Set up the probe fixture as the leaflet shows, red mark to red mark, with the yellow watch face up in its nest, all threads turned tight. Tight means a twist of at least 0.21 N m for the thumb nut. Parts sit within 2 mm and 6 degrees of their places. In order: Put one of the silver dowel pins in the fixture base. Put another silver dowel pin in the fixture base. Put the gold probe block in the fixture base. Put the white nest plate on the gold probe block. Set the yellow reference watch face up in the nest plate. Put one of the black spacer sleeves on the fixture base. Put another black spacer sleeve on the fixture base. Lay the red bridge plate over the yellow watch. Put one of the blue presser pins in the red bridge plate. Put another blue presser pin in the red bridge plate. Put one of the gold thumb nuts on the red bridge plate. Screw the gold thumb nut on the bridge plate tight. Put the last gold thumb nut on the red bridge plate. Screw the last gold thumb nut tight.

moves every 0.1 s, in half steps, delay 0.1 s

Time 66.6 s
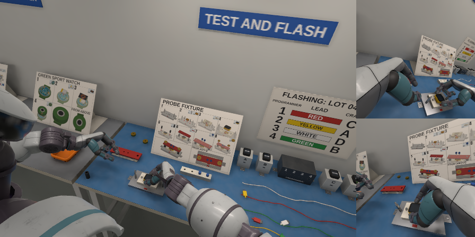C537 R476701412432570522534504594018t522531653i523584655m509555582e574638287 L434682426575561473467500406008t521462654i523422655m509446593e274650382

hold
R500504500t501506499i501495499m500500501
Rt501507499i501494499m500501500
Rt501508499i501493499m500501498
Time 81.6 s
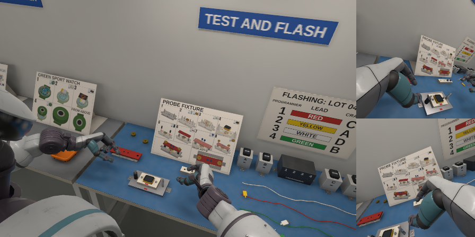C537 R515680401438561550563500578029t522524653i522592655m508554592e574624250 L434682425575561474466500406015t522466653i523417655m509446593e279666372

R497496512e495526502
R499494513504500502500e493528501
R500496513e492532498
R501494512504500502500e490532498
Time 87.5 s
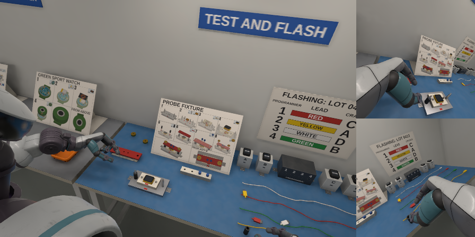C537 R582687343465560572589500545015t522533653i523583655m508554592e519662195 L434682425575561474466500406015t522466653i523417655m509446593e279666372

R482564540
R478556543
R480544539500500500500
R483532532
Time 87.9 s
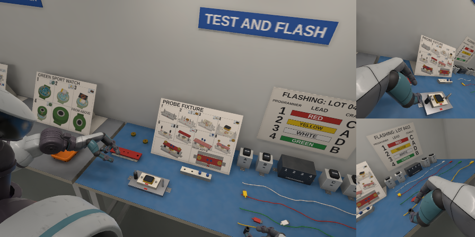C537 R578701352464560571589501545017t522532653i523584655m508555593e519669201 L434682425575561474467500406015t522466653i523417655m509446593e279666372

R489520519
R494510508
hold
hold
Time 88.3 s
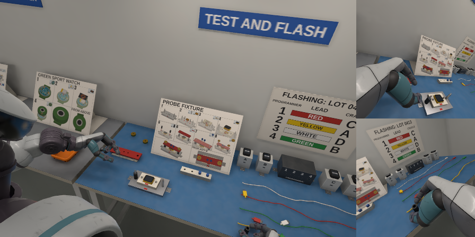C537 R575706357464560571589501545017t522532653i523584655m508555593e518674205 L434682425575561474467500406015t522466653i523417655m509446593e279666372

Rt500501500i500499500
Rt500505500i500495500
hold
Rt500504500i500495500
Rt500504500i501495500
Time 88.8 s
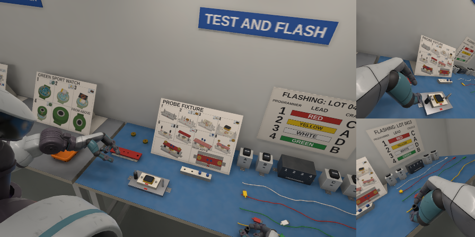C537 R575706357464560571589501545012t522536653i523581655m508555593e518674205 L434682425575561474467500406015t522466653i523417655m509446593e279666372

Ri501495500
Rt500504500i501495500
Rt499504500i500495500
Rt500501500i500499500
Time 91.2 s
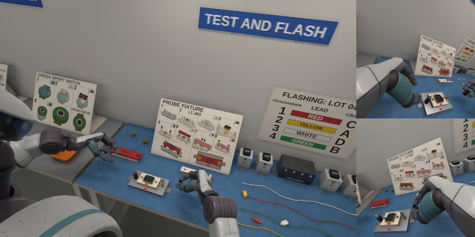C537 R508686397429561536545501589003t521540653i524574655m509554584e541679242 L434682425575561474467500406015t522466653i523417655m509446593e279666372

R429500544500480500500
R459514527500488500500
R482516510
R495508502
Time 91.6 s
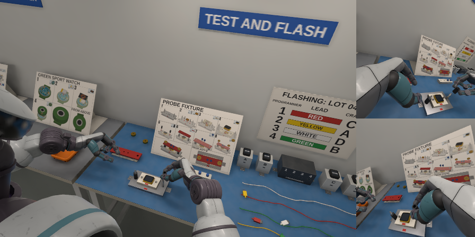C537 R494686406425561525532501595003t521540653i524574655m509554584e541685257 L434682426575561474467500406015t522466653i523417655m509446593e279666372

hold
R499502502
hold
hold
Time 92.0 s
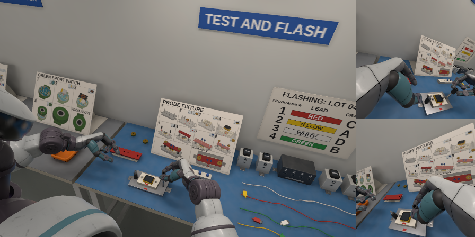C537 R493687406425561525532501595003t521540653i524574655m509554584e540686257 L434682425575561474466500406015t522466653i523417655m509446593e279666372

hold
R497500501501500503500
R495502502499500506500
R497506503
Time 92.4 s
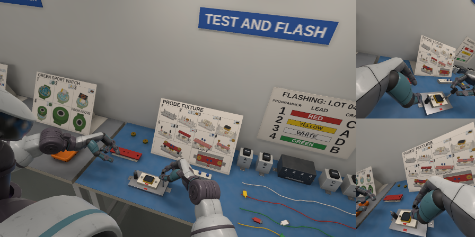C537 R493687406424560525532501595003t521540653i524574655m509554584e540686257 L434682425575561474466500406015t522466653i523417655m509446593e279666372

R499508502
R500508500
R500508500
R500510500
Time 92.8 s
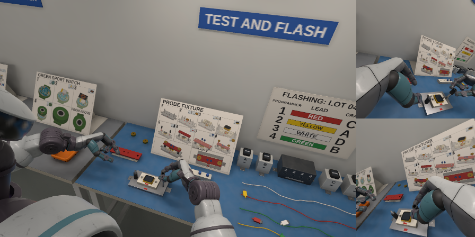C537 R492689407423559525532502595003t521540653i524574655m509554584e539687258 L434682425575561474466500406015t522466653i523417655m509446593e279666372

R500516500
R500522500
R500528500
R500536500
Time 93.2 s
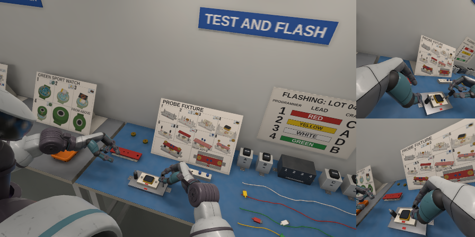C537 R492692407423559525532502595003t522540653i524574655m509554584e538687257 L434682425575561474466500406015t522466653i523417655m509446593e279666372

R500542500t501503499i500498500
R500540500
R501534498t499504499
R503522499i500496499
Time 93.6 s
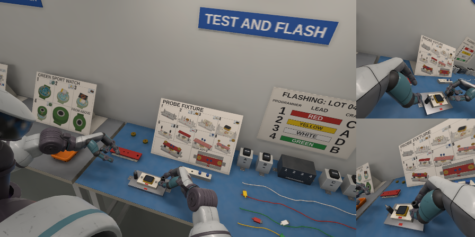C537 R491700407423559525532502595001t523542653i524573655m509554584e536689256 L434682425575561474467500406015t522466653i523417655m509446593e279666371

R502512501
hold
hold
hold
R504504500
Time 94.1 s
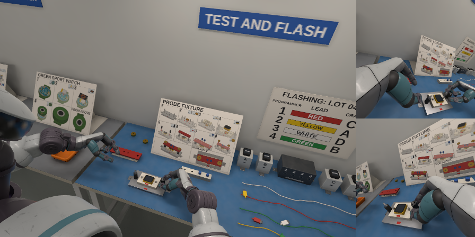C537 R491703407423559525532502595001t523542653i524572655m509554584e535690255 L434682425575561474466500406015t522466653i523417655m509446593e279666372

R505508498
R505510498
R507510499
R507510499
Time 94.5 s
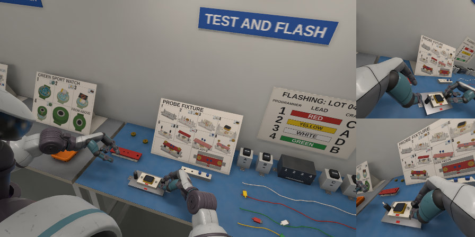C537 R492704407423559525532502595001t523542653i524573655m509554584e535690255 L434682425575561474467500406015t522466653i523417655m509446593e279666372

R505508498
hold
hold
hold
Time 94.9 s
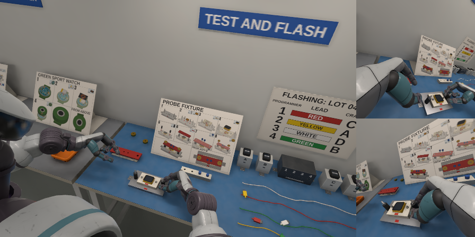C537 R492705407423559525532502595002t523542653i524573655m509554584e534690255 L434682425575561474467500406015t522466653i523417655m509446593e279666372

R504502500t498503499i500497499 L495506520500498500500t500501500i500499500
Rt499501500i500499500 L490516542t499505500i499496499
Rt500499500i500501500 L483524565t500508500i499492499e494468532
L479530579499500502500t500511500i499490500
R504498500t500499500i500501500 L477532588t500511500i499489500
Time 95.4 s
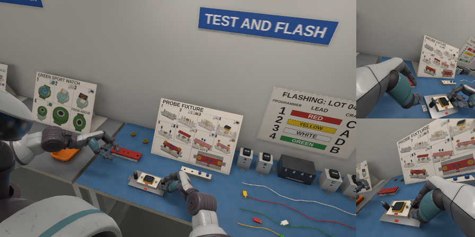C537 R492706407423559525532502595003t523541653i524574655m509554584e534690255 L433684431575561474467500406018t521469653i523415655m509446593e278663375

R505494498t500499500 L477534588500498500500
R513480495t500497500i500503500 L475532588
R524468491500502500500t500493499i499508499m500500503 L478530582502498501500
R536454488501508498500t499493500m500499504 L482522564
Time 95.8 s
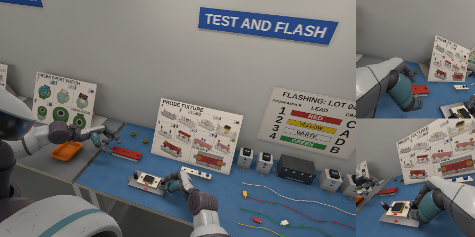C537 R493705406423559525532502595005t523539653i524575655m509554584e535689254 L429691449575561474467500405035t521480653i522403655m509446593e279656384

R546450481501516498500t499496500m500498505 L489516543
R553444476503524497500t499499500m500499504 L494508522
R556444475503530499500t499501500m500500503 L497504507
R557442476501532498500m500501503 L498502499499498502500
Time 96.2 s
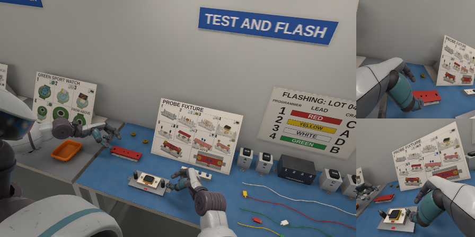C537 R503694403427560533542501591015t522533653i523583654m509552589e538685248 L425696462575561475468500405037t521481653i521403654m509446593e280654388

R554448478499532497500
R542460484498526499500m500501502 L502500501
R528472491500518500500i500499500m500501502
R515486496
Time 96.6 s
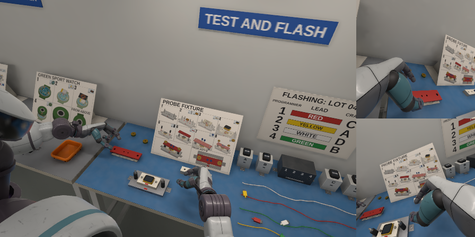C537 R513684399436561547559500581015t522533653i523584655m509553591e536684241 L425696462574562475469499405037t521481653i521403654m509446593e280654388

hold
hold
hold
L512512497501500498500
L526526492501502498500
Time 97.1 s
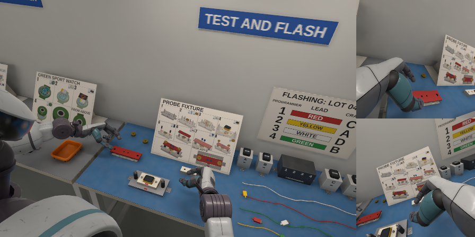C537 R516681398438561550563500577015t522533653i523583655m509554593e535684240 L425696462574562475469499405037t521481653i521403654m509446593e280654388

R500500500 L537540486501502498500
L541540488
L541540488
L535532490
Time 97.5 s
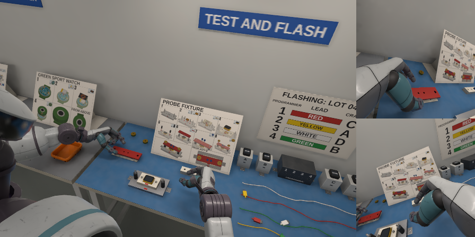C537 R516681398438561550563500577015t522533653i523583655m509554593e535684240 L432703459575561474467500405037t521481653i521403654m509446593e286663387

L527526490500500500500
L519520493
L511512496
hold
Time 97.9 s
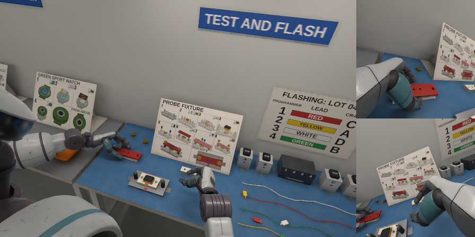C537 R516681398438561550563500577015t522533653i523583655m509554593e535684240 L438708457575561474467500405037t521481653i521403654m509446593e291671385

hold
Lt500497500i500501500
Lt500494500i500505500
hold
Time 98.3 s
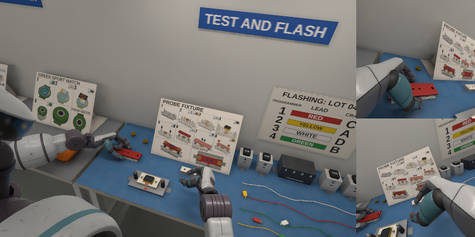C537 R516681398438561550563500577015t522533653i523583655m509554593e535684240 L439709457575561475467501405035t521480653i521403654m509446593e292672385

Lt500495500i500505500
Lt500496500i500505500
hold
Lt500497500i500504500
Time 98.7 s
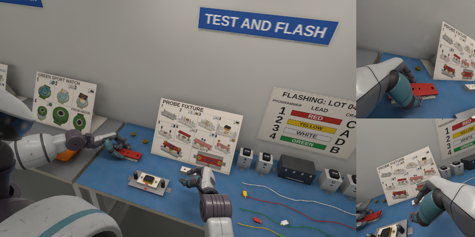C537 R516681398438561550563500577015t522533653i523583655m509554593e535684240 L439709457575561475467501405027t521474653i522409655m509446593e292672385

Lt500501500i500505500
Lt501500500i500501500
Lt501494499i501505499m500500499
Lt501487498i501511498m500500496
Lt501483497i502516497
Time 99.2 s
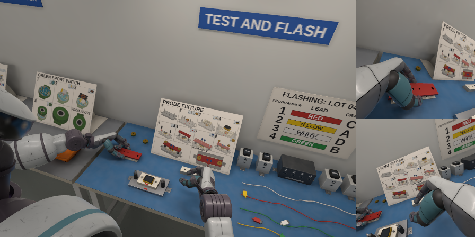C537 R516681398438561550563500577015t522533653i523583655m509554593e535684240 L439709457575561475467501405024t521473653i522412655m509446592e292672385

L500498500m500500496
L500480500t501483496i502516496m500500496
L501460498t501488498i502511498m500500496
L511442485t501490498i501510498m500500496
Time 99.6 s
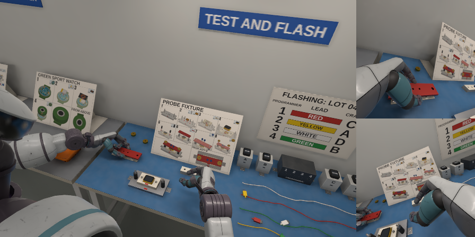C537 R516681398438561550563500577015t522533653i523583655m509554593e535684240 L439706457575561475468500405022t521471653i522413655m509446587e292671385

L523438469t501492499i501508499m500500496
L537436453t501490498i501510498m500500496
L547440440t502488498i502512498m500500496
L556454431t502486497i502514497
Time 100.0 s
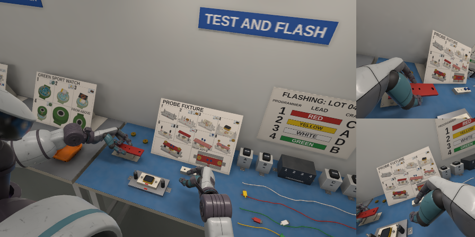C537 R516681398438561550563500577015t522533653i523583655m509554593e535684240 L444694450575561475468500405023t521472653i522412655m509446582e293673385

L561472425t502485497i502515497m500499498
L563488419t502483496i502517496
L563496419m500499499
L563500419
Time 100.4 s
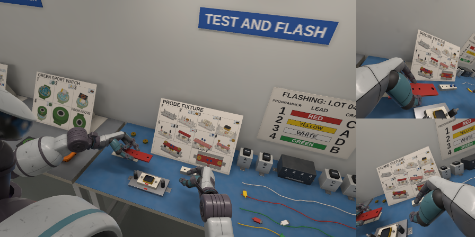C537 R516681398438561550563500577015t522533653i523583655m509554593e535684240 L455688436575561475468500405022t521471653i522413655m509445579e302684380

L565500420t502484497
L563502421e565554468
L557506427e561546468
L539516449e540532470
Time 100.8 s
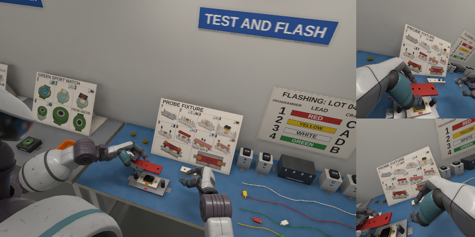C537 R516681398438561550563500577015t522533653i523583655m509554593e535684240 L470689417575561475468501405023t521471653i522413655m509444579e316697373

L521522474500500500500e520516476
L506520492e503506488
Le502500496
L500502500
